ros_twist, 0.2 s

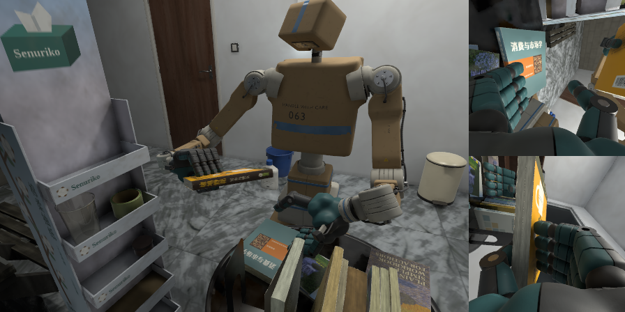R 509 -229 919, 28 94 19, -27 -11 95, 18, tips 0 -57 183, 43 -13 163, 14 -13 163, -14 -13 163, -43 -13 163. L 501 32 770, -17 -79 -58, -12 -57 81, 90, tips 0 59 181, 43 -56 184, 14 -56 184, -14 -56 184, -43 -56 184. Camera 1129 180 1278, -81 -42 -40, -44 90 -6

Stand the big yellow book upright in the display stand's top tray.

right_twist: {linear: {x: 0.054, y: -0.032, z: 0.174}, angular: {x: 0.16, y: -0.47, z: -0.72}}
right_gripper: {position: 0.003}
right_thumb: {thumb_x: 0.000, thumb_y: 0.000, thumb_z: 0.000}
right_index: {index_x: 0.000, index_y: 0.000, index_z: 0.000}
right_middle: {middle_x: 0.000, middle_y: 0.000, middle_z: 0.000}
right_ring: {ring_x: 0.000, ring_y: 0.000, ring_z: 0.000}
right_little: {little_x: 0.000, little_y: 0.000, little_z: 0.000}
left_twist: {linear: {x: 0.000, y: 0.000, z: 0.000}, angular: {x: 0.00, y: 0.00, z: 0.00}}
left_gripper: {position: 0.090}
left_thumb: {thumb_x: 0.000, thumb_y: 0.000, thumb_z: 0.000}
left_index: {index_x: 0.000, index_y: 0.000, index_z: 0.000}
left_middle: {middle_x: 0.000, middle_y: 0.000, middle_z: 0.000}
left_ring: {ring_x: 0.000, ring_y: 0.000, ring_z: 0.000}
left_little: {little_x: 0.000, little_y: 0.000, little_z: 0.000}
